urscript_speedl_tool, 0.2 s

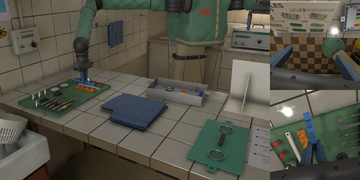R -297 495 1285, 0 100 -1, -55 -1 -84, 11. L 627 192 1200, 0 100 0, -74 0 67, 110. Base. Camera 589, 0 40 92, 100 0 0

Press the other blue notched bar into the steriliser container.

speedl(in_tool([0.208, -0.130, -0.062, -0.01, -0.01, 0.57]), a=5) # right
rq_move(254) # right
speedl(in_tool([0.000, 0.000, 0.000, 0.00, 0.00, 0.00]), a=5) # left
rq_move(0) # left
set_base([0.000, 0.000, 0.00])
